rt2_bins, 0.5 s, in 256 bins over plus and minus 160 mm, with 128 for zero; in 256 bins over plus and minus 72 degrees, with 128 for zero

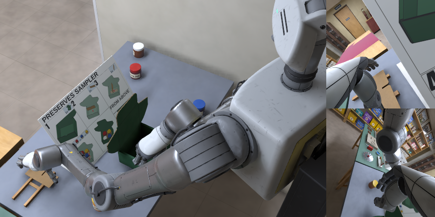R 349 190 266, 20 -4 -98, 17 98 -1, 24, tips 15 30 134, 26 70 135, 7 71 135, -11 43 71. L 705 453 37, 1 -4 -100, -94 -35 1, 104, tips 7 27 126, 25 -129 125, 7 -129 125, -11 -130 121. Base. Camera -226 613 1354, 50 -42 -76, -64 -77 0

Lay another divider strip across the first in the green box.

0 128 128 128 128 128 128 196 128 128 128 128 128 128 128 128 128 128 128 128 129 128 110 128 128 128 0 128 128 128 128 128 128 128 128 128 128 128 128 128 128 128
